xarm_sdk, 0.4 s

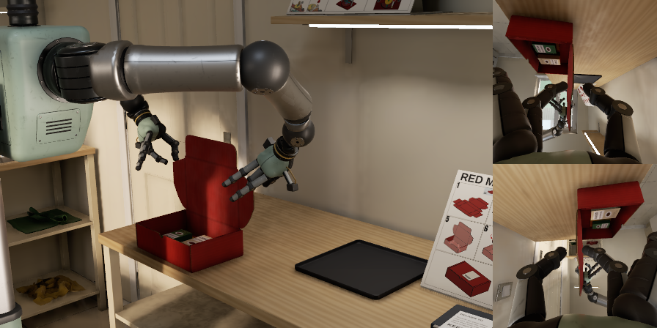R 565 -181 221, 8 70 -71, -100 8 -4, 24, tips 0 -23 145, 23 103 129, 0 19 146, -23 99 132. L 567 238 223, 7 -70 -71, 100 7 4, 23, tips 0 22 145, 23 -101 131, 0 -19 146, -23 -103 129. Base. Camera -541 -1432 685, 63 74 -24, 76 -65 -3
right.set_servo_cartesian([565.4, -181.3, 220.6, -176.6, 44.9, -92.0])
right.set_gripper_position(163)
right.move_thumb(0.0, -22.6, 144.7)
right.move_index(23.0, 102.7, 128.9)
right.move_middle(0.0, 19.2, 146.5)
right.move_ring(-23.0, 99.3, 132.2)
left.set_servo_cartesian([566.7, 238.1, 223.5, 176.9, 45.0, 91.6])
left.set_gripper_position(157)
left.move_thumb(0.0, 22.2, 144.6)
left.move_index(23.0, -100.6, 131.0)
left.move_middle(0.0, -18.8, 146.2)
left.move_ring(-23.0, -102.9, 128.9)
base.move(0.0, 0.0, 0.0)

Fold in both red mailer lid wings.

right.set_servo_cartesian([564.3, -154.2, 209.5, -176.7, 44.9, -93.6])
right.set_gripper_position(141)
right.move_thumb(0.0, -22.4, 145.5)
right.move_index(23.0, 102.0, 128.8)
right.move_middle(0.0, 18.8, 147.4)
right.move_ring(-23.0, 102.7, 129.1)
left.set_servo_cartesian([566.9, 216.4, 211.6, 176.5, 45.3, 91.8])
left.set_gripper_position(106)
left.move_thumb(0.0, 21.8, 145.5)
left.move_index(23.0, -102.4, 129.2)
left.move_middle(0.0, -19.0, 146.0)
left.move_ring(-23.0, -102.2, 129.3)
base.move(0.0, -0.2, 0.0)
